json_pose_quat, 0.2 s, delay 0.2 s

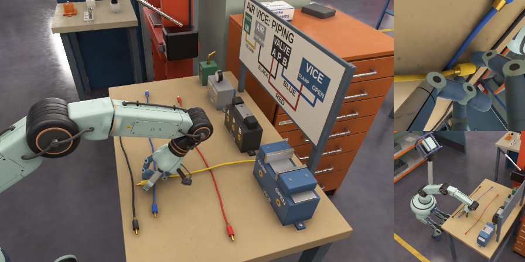R 493 -9 11, -56 15 -81, -79 22 58, 36, tips 0 29 102, 21 12 147, -21 12 147. Base. Camera 355 -593 711, 35 68 -64, 89 -45 1
{"arm": {"position": [0.493, -0.009, 0.011], "rotation": [0.187, 0.578, -0.757, -0.241], "gripper": 0.036, "thumb": [0.000, 0.029, 0.102], "index": [0.021, 0.012, 0.147], "middle": [-0.021, 0.012, 0.147]}, "base": [0.000, 0.000, 0.000]}

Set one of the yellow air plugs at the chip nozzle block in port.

{"arm": {"position": [0.493, -0.009, 0.010], "rotation": [0.186, 0.578, -0.757, -0.240], "gripper": 0.018, "index": [0.007, 0.004, 0.141], "middle": [-0.007, 0.004, 0.141]}}
